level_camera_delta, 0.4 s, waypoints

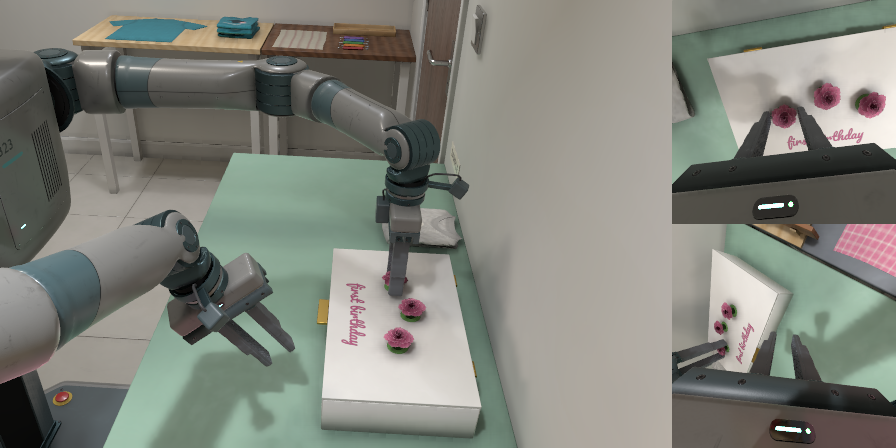R -66 612 619, 48 85 23, -82 53 -24, 29. L 129 632 822, 0 100 0, -4 0 -100, 51. Base. Camera 723, 2 54 84, 100 -4 0

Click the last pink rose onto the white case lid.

R501500501499500500500 L500500500499500499495 B500500500
